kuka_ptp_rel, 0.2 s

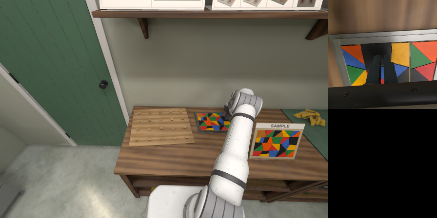R joints 27 69 55 0 55 58, 699 -331 813, 2 -1 -100, -100 -7 -2, 5. Torso joints 533. Base. Camera 6 152 1568, 72 2 -70, 3 -100 0

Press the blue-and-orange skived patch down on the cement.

PTP_REL {A1 -1.26, A2 6.88, A3 -14.41, A4 -0.15, A5 7.25, A6 1.35}
GRIP(5.4)
